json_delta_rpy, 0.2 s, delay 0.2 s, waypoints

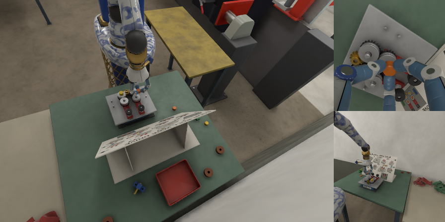R 465 -49 133, 1 0 -100, 100 4 1, 14, tips 0 -14 146, 13 7 146, -13 8 146. Base. Camera 914 -191 725, -42 31 -85, 42 90 12

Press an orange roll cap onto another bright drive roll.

{"arm": {"position": {"x": 4.0, "y": -13.8, "z": -8.7}, "rotation": {"roll": -0.6, "pitch": 0.0, "yaw": 0.6}, "grip": 0.01, "thumb": {"thumb_x": 0.0, "thumb_y": 12.8, "thumb_z": -6.6}, "index": {"index_x": -16.3, "index_y": -9.4, "index_z": -9.7}, "middle": {"middle_x": 17.0, "middle_y": -9.8, "middle_z": -10.8}}, "base": {"forward": -0.3, "left": 0.0, "turn_left": 0.0}}
